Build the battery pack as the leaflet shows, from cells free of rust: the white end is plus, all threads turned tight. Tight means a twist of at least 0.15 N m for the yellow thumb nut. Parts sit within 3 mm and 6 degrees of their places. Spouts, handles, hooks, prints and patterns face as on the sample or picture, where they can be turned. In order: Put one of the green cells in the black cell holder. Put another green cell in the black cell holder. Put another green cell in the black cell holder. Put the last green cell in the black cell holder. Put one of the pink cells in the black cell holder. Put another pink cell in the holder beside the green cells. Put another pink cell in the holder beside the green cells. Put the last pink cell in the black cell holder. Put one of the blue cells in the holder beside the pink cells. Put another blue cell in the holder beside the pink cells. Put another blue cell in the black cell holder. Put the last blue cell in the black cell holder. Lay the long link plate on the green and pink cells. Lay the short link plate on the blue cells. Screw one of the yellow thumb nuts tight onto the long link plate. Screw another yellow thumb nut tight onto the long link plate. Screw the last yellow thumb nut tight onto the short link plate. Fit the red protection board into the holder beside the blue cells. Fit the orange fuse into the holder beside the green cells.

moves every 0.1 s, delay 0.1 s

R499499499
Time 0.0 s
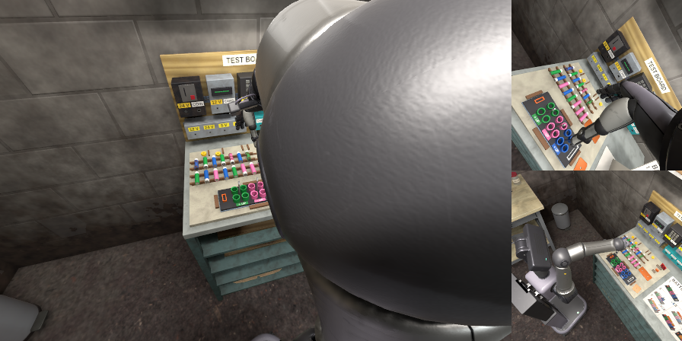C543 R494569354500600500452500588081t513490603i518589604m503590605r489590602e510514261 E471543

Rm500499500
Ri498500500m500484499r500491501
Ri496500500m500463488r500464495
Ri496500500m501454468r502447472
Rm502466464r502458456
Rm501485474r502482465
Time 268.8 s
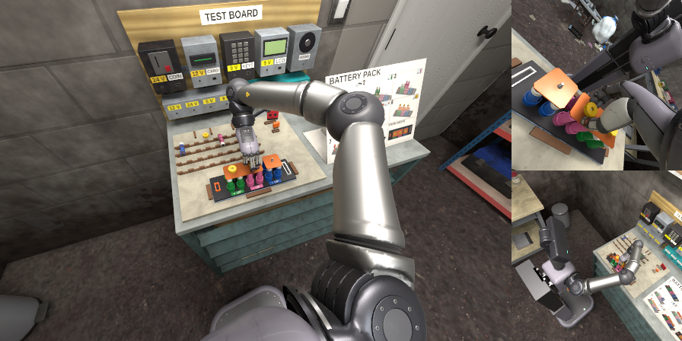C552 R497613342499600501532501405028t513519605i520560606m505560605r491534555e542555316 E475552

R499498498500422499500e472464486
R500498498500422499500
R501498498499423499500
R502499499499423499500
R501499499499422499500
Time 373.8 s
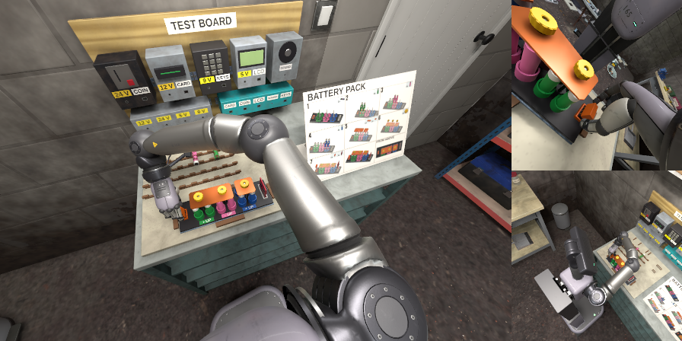C552 R446625307501600500533500406022t513515604i513563605m505536562r492534555e504563313 E475552

R501490499500501501500i501488500
Rt500511500i501489500
Rt500503500i500498500
Rt500503500
Rt500503499i500494498
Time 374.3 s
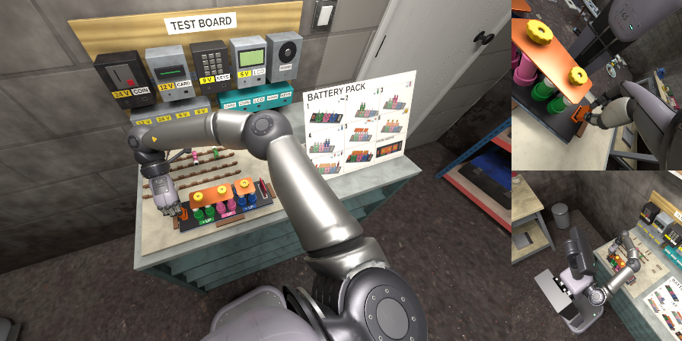C552 R446622307500600500532500405003t513528604i513551606m505536562r492534555e505561313 E475552

Rt501511496i502485495m500500498r500500498
Rt500502499i500497499m500501500r500500501
Rt500505499i500498499m500500499r500500499
Rt500505499i500498499m500500498r500500498
Rt501506498i501496498m500500497
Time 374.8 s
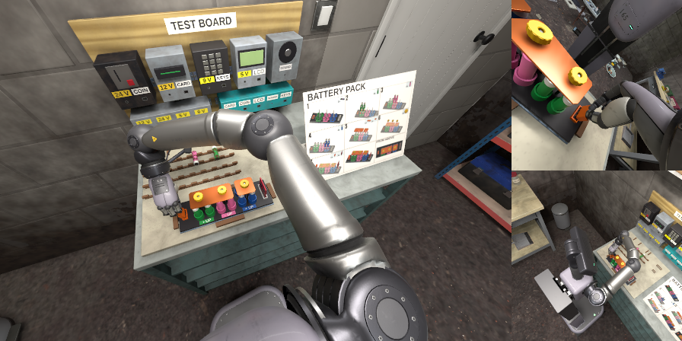C552 R446622307500600500532500405000t513534603i514544604m505537561r492534554e505561313 E475552

Rt500497501i499503501m500500501r500500501
Rt500499501i500501501m500500501r500500501
Rm500500499r500501499
Rt500498501i500502501m500500502r500500502
Rm500500502
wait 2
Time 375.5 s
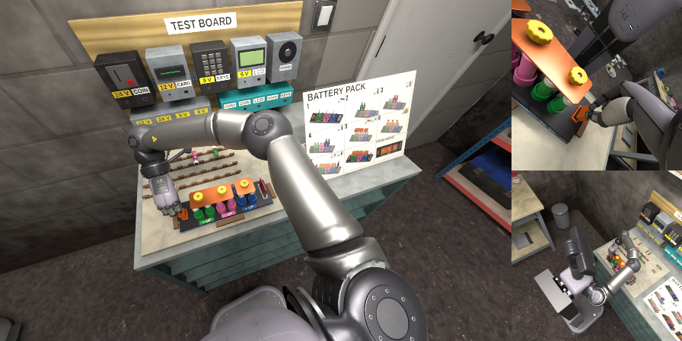C552 R446622307500600500532500405000t513532604i514547605m505537562r492534555e505561313 E475552

R500501499t500498500
R501503500
R501504500
R502506501
R501508500t500498501
R501509500
R501511500
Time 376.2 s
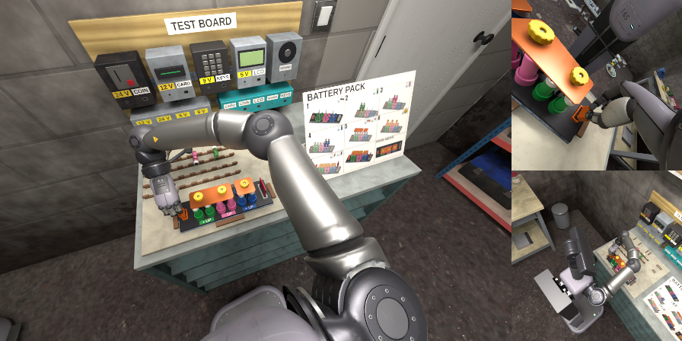C552 R446622308499600500532500405000t511531604i514548605m505537562r492534556e505562313 E475552

R500512500
R500514500t502498501
R500516500
Rt503498501i499501501
Rt501500500
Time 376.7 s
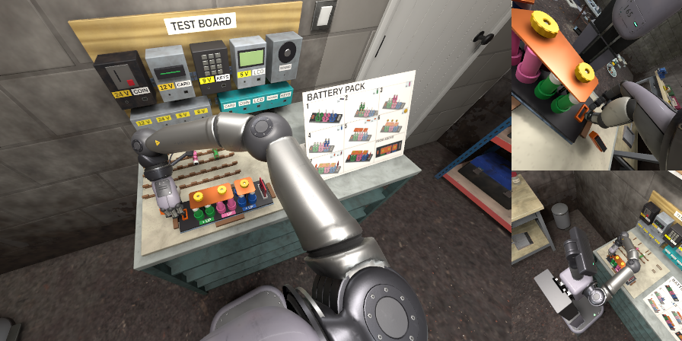C552 R446626308500600500533500405000t513530605i514548605m505537562r492534556e505563313 E475552

Rt500501500
hold
hold
hold
hold
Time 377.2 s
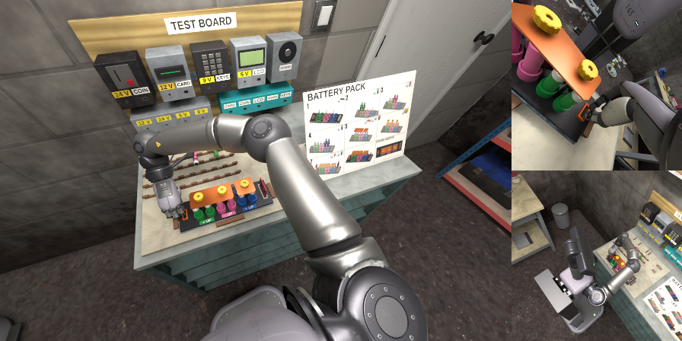C552 R446626308500600500533500405000t513530605i513548606m505537562r492534556e505564313 E475552

hold
hold
hold
hold
hold
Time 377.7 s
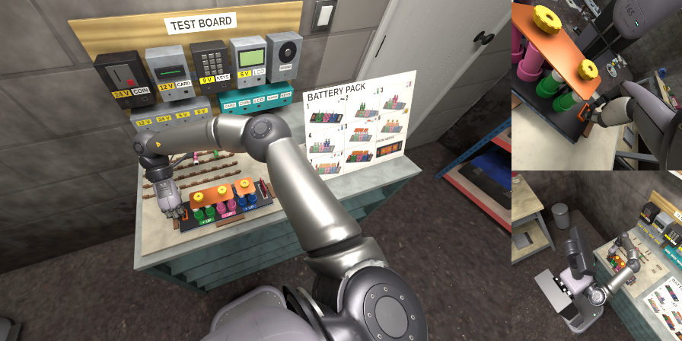C552 R446626308500600500533500405000t513530605i513548606m505537562r492534556e505564313 E475552

hold
hold
hold
hold
hold
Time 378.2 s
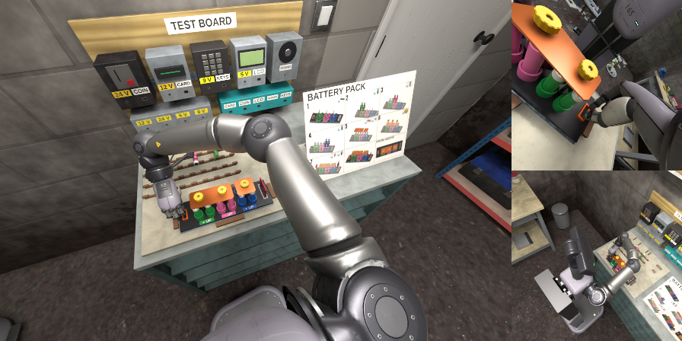C552 R446626308500600500533500405000t513530605i513548606m505537562r492534556e505564313 E475552

hold
R500502499
R500504499
hold
hold
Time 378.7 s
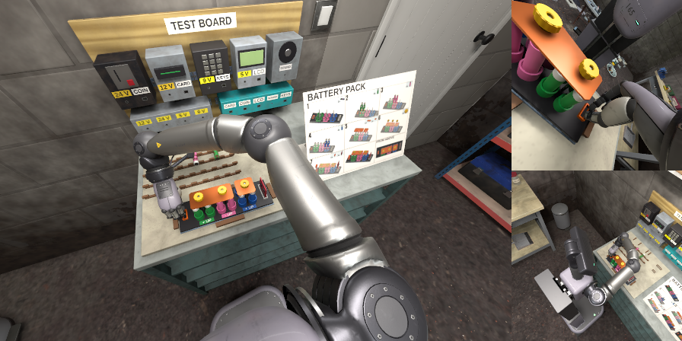C552 R447627308500600500533500405000t513530605i513548606m505537562r492534556e505564313 E475552

hold
hold
hold
hold
hold
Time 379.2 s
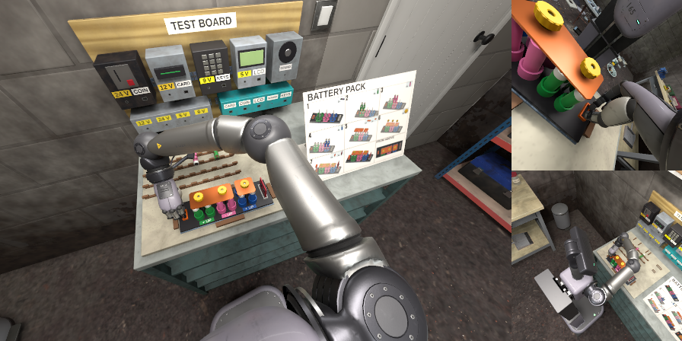C552 R447628308500600500533500405000t513530605i513548606m505537562r492534556e505564313 E475552

hold
E504500
E520499
E546498
E577496
R500500499 E608495
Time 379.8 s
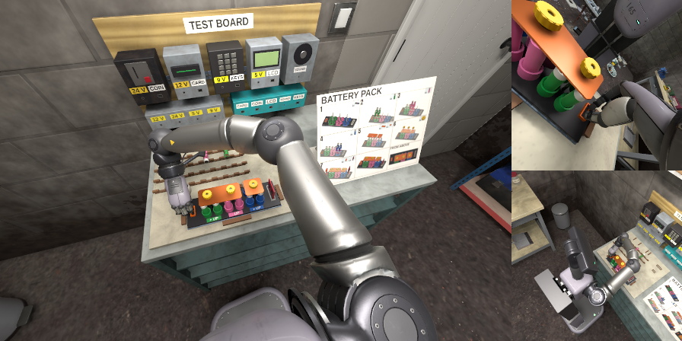C552 R455628312500600500523500403000t513530605i513548606m505537562r492534556e513564312 E481552

E634494
E653493
E663493
E665493
E659493
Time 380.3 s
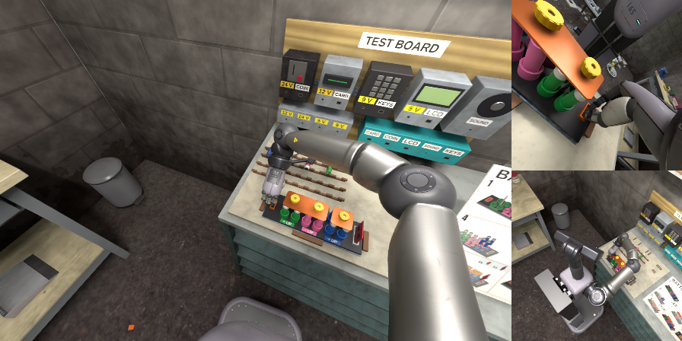C550 R521629320500600500452500412000t513530605i513548606m505537562r492534556e565565281 E523550

E643494
E620495
E590496
E557497
hold
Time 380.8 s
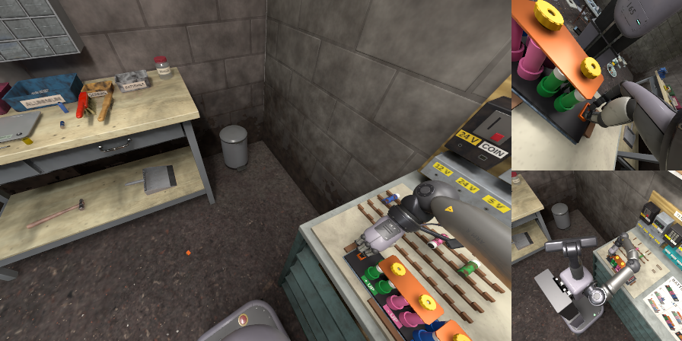C548 R573629286500600500408500461000t513530605i513548606m505537562r492534556e583566229 E561548

hold
hold
hold
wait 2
R499488500
R499476500t500498499i500503499
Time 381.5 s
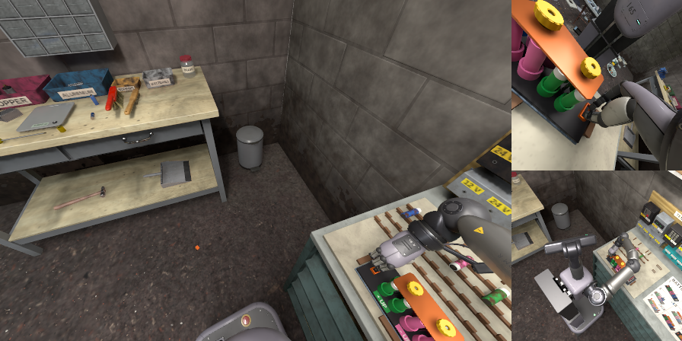C548 R577629281500600500405500468000t513530605i513548606m505537562r492534556e583566223 E565548

R499460500t499489499i499511499
R499449499t499484500i499516500
R500443495503498502500
R501444489507497504500i500507500
R502456482513495507500
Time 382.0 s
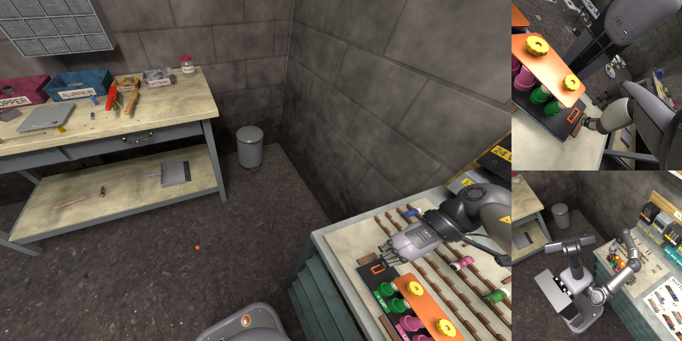C548 R577613281499600501406500467021t512516605i512563606m505537562r492534556e582557219 E565548

R504470475517494509500
R504483471520493510500
R505491470521493511500
R505495470521493511500
R505496470521493511500
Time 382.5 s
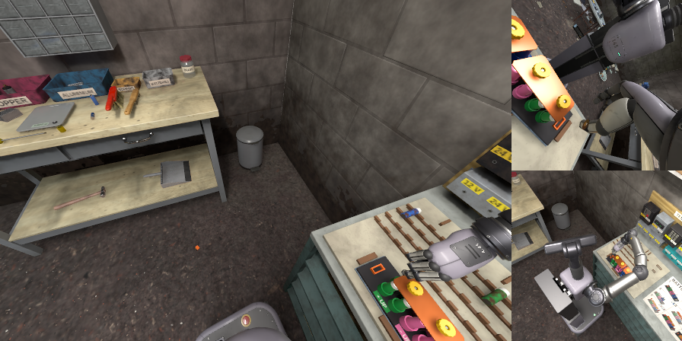C548 R578603273488597521408498460024t512514605i513564605m505537562r492534556e585556205 E565548

R505497470521493511500
R504497470521493511500
R504498470521493511500
R504498470521492511500
R505498470521492511500
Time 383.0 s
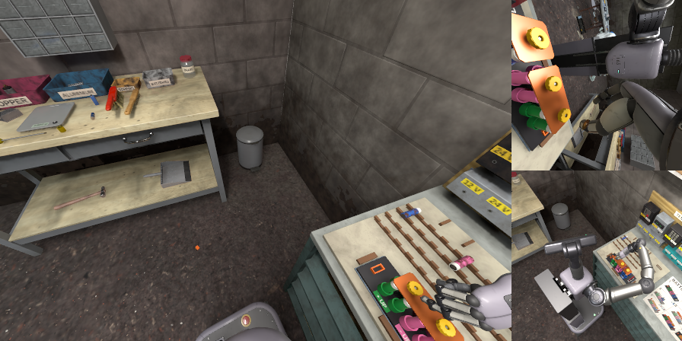C548 R580602262472584546413497451024t512514605i513564605m505537562r492534556e588562187 E565548

R504498472520493510500
R503498480515495507500
hold
R500499496
hold
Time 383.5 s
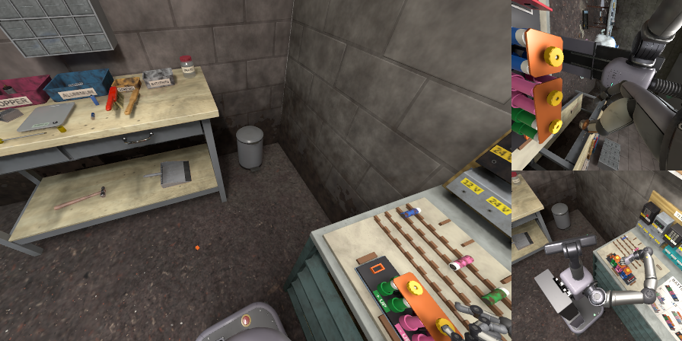C548 R581601253458568561418500443024t512514605i513564605m505537562r492534556e586568176 E565548

hold
hold
R499500500500500500500 B499501501
B492505510
B480514526
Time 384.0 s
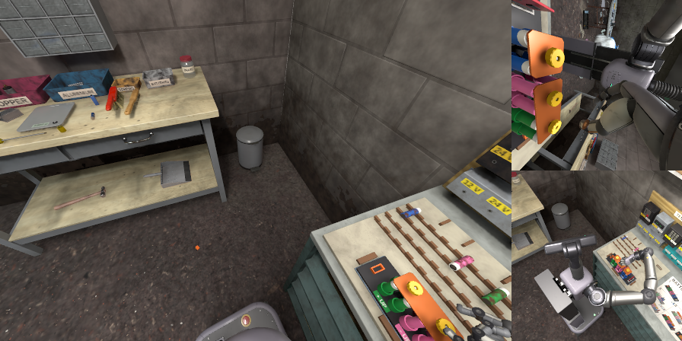C548 R581601253458567561418500443024t512514605i513564605m505537562r492534556e586569176 E565548

B467523542
R493497503 B458528552
B456529554
B461526549
B472520536
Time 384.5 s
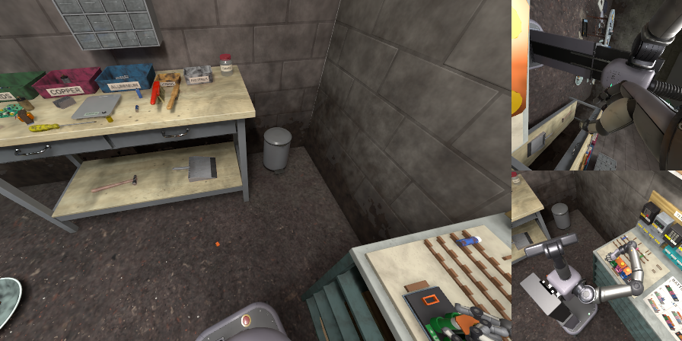C548 R581601253458567561418500443024t512514605i513564605m505537562r492534556e587568175 E565548

B486510519
B498502507
B504500507
B506501515
B507504524
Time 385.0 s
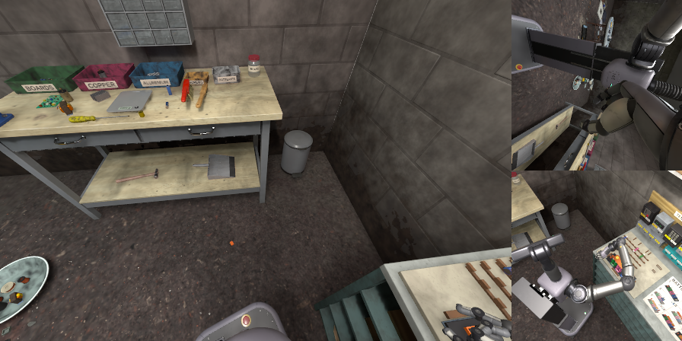C548 R581601253458567561418500443024t512514605i513564605m505537562r492534556e587569177 E565548

B508505531
B510507538
B512508545
B514509551
B516510557
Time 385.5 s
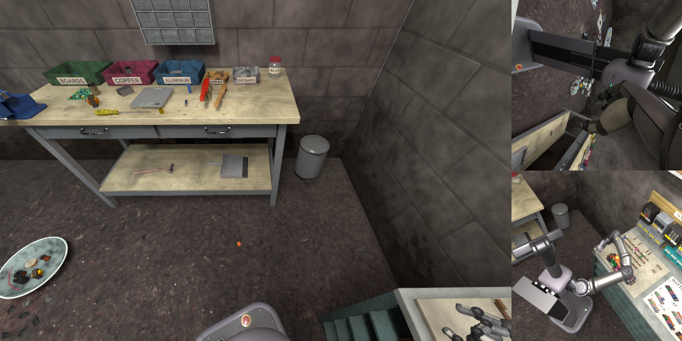C548 R581601253458567561418500443024t512514605i513564605m505537562r492534556e587569176 E565548

B517511562
B518512568
B519512572
B521513576
B522514580
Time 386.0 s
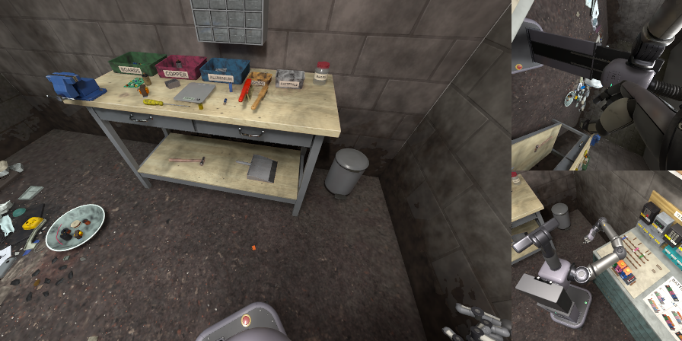C548 R581601253458567561418500443024t512514605i513564605m505537562r492534556e586569176 E565548

B522515583
B522515585
B523516587
B524516588
B524516588
